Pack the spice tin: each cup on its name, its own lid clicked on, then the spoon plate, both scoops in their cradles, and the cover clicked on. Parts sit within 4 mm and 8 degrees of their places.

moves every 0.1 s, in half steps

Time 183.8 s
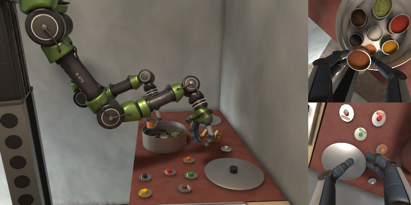C517 R546619499501600500440500580028t500477645i512522647m488521647e453581491 L494624570489598514560518422047t500532645i512469646m488468646e406590584

L502498451
L500498475498502501500
L500498491
hold
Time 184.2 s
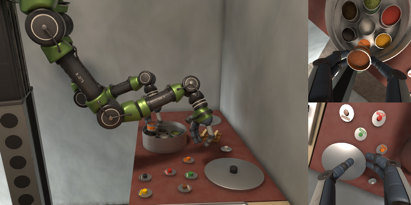C517 R546619499501600501440500580028t500477645i512522647m488521647e453581491 L494624564489598514559518421047t500532645i512469646m488468646e407589583

hold
hold
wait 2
L498508501
L498522501
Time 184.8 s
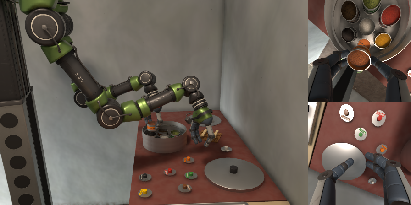C517 R546619499501600501440500580028t500477645i512522647m488521647e453581491 L495625564489598514559518421047t500532645i512469646m488468646e408589583

L499550503
L499572503
L499588503
L498590501
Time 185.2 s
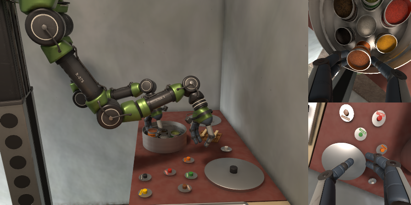C517 R546619499501600501440500580028t500477645i512522647m488521647e453581491 L495636564489598514559518421047t500532645i512469646m488468646e406590583

L498578501
L497560499t500492499i500507499m500507499
L497542499t500497500i500502500m500502500
L497530499t500501500i500499500m500499500
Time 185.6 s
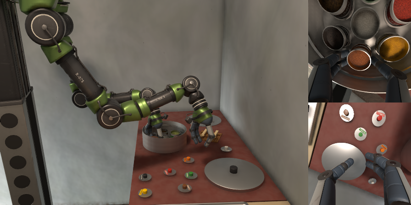C517 R546619499501600501440500580028t500477645i512522647m488521647e453581491 L495646564489598514559518421048t500533645i512468647m488468647e405590583

L498518501t500502500i500498500m500498500
L498508501t500503500i500497500m500497500
L498502501t500503500i500496500m500496500
hold
